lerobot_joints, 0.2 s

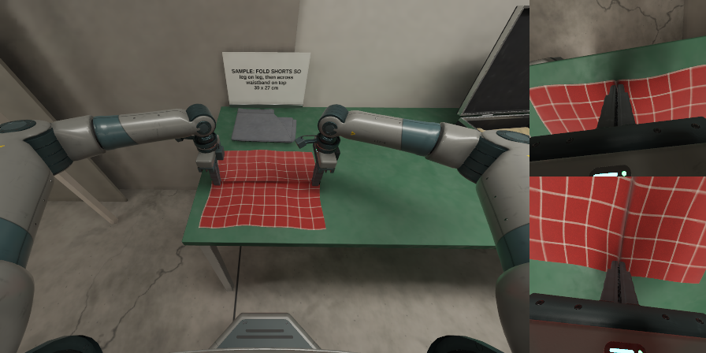R joints 78 37 -88 100 -101 86 -26, 609 -187 15, 0 0 -100, 100 -2 0, 2. L joints 81 36 -93 99 81 -83 -27, 611 176 15, 0 0 -100, 100 -2 0, 2. Torso joints 665. Base. Head 0 49. Camera 135 0 588, 66 0 -75, 0 -100 0
{"right_j1.pos": 77.9, "right_j2.pos": 37.1, "right_j3.pos": -88.4, "right_j4.pos": 100.0, "right_j5.pos": -100.9, "right_j6.pos": 85.8, "right_j7.pos": -25.8, "right_grip.pos": 1, "left_j1.pos": 81.3, "left_j2.pos": 35.6, "left_j3.pos": -93.4, "left_j4.pos": 99.2, "left_j5.pos": 81.3, "left_j6.pos": -82.8, "left_j7.pos": -26.9, "left_grip.pos": 1, "t1.pos": 665.3, "forward.pos": 0.0, "left.pos": 0.0, "turn_left.pos": 0.0, "pan.pos": 0.0, "tilt.pos": 48.7}

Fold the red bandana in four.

{"right_j1.pos": 79.6, "right_j2.pos": 37.3, "right_j3.pos": -87.5, "right_j4.pos": 100.9, "right_j5.pos": -99.2, "right_j6.pos": 87.6, "right_j7.pos": -25.4, "right_grip.pos": 0, "left_j1.pos": 83.1, "left_j2.pos": 35.9, "left_j3.pos": -92.4, "left_j4.pos": 100.2, "left_j5.pos": 83.0, "left_j6.pos": -84.6, "left_j7.pos": -26.6, "left_grip.pos": 0, "t1.pos": 665.6, "forward.pos": 0.0, "left.pos": 0.1, "turn_left.pos": 0.0, "pan.pos": 0.0, "tilt.pos": 48.6}
